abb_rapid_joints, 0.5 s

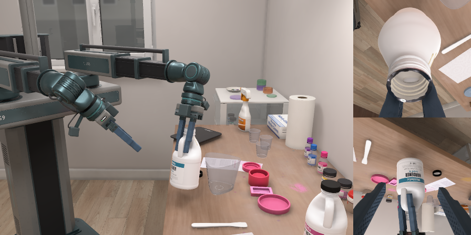R joints -4 50 66 40 -75 -73, 617 14 228, 21 63 -74, -95 32 0, 80. L joints 7 98 112 22 -87 -84, 678 160 185, 9 -37 -92, 97 24 0, 19. Torso joints 677. Camera 1366 -503 570, -70 65 -29, 68 73 -1
T_ROB_R: MoveAbsJ [-3.7,49.9,66.2,39.8,-75.5,-73.1], vmax, fine, tool0;
T_ROB_R: g_MoveTo 80.0;
T_ROB_L: MoveAbsJ [7.3,97.7,111.8,22.3,-87.4,-83.7], vmax, fine, tool0;
T_ROB_L: g_MoveTo 18.9;
Set_torso [676.9];

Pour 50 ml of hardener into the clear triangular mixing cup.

T_ROB_R: MoveAbsJ [-3.7,49.6,66.0,39.8,-75.4,-73.1], vmax, fine, tool0;
T_ROB_L: MoveAbsJ [15.0,107.4,121.3,41.4,-86.0,-85.7], vmax, fine, tool0;
T_ROB_L: g_MoveTo 0.0;
